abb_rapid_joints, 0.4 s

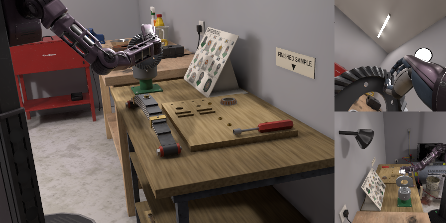R joints 23 31 -2 76 -49 53 92, 583 -204 275, 60 70 -38, 27 27 92, 7, tips 15 26 92, 15 53 93, 5 38 53, -9 36 47, -18 35 43. Torso joints 790. Base. Camera -886 -1463 514, 75 59 -31, 60 -80 -7
MoveAbsJ [22.7,30.7,-1.8,76.0,-49.5,52.8,92.4], vmax, fine, tool0;
g_MoveTo 7.0;
Set_thumb [15.3,25.8,91.9];
Set_index [14.5,53.1,92.6];
Set_middle [5.5,37.8,52.9];
Set_ring [-8.9,35.9,47.1];
Set_little [-18.3,34.8,42.7];
Set_torso [790.4];
Set_base [0.0,0.0,0.0];

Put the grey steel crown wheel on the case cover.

MoveAbsJ [28.4,35.2,-13.0,77.9,-58.4,45.5,103.3], vmax, fine, tool0;
g_MoveTo 0.0;
Set_thumb [18.7,55.6,62.9];
Set_index [20.6,28.9,74.5];
Set_ring [-8.6,35.8,46.8];
Set_little [-18.0,34.8,42.7];
